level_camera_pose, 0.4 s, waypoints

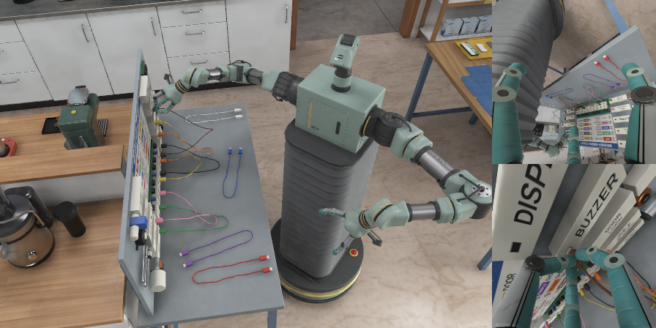R -444 1175 1410, -78 62 -10, 61 79 7, 5, tips 0 -4 140, 14 3 144, -13 3 144. L 276 1205 772, -41 85 34, -22 27 -94, 142, tips 0 82 147, 71 -41 147, -71 -41 147. Base. Camera 1491, -3 74 67, 100 4 0
R389794603422562490561579507005t500500500i500500500m500500500 L569801443459585534478527406142t500500500i500500500m500500500 B500500500

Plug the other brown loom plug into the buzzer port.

R388794602422562490561579507014t500503499i465492473m535492474
